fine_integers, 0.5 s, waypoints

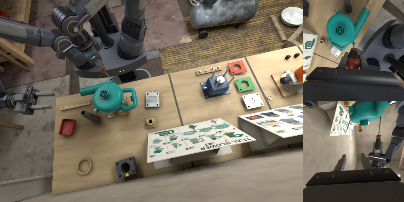R 405 -196 336, 18 98 -7, -98 18 -1, 45. L 281 28 342, 0 0 -100, -91 -41 0, 32. Base. Camera 714 242 888, -36 -3 -93, 19 98 -10
40475,-19617,33603,-11228,13382,10393,4521,28132,2824,34217,26366,-17021,9,3192,0,0,0

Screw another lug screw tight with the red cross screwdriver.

40518,-19631,33604,-11295,13408,10365,4521,27915,2589,33982,14415,-27922,-3,2761,21,15,-2
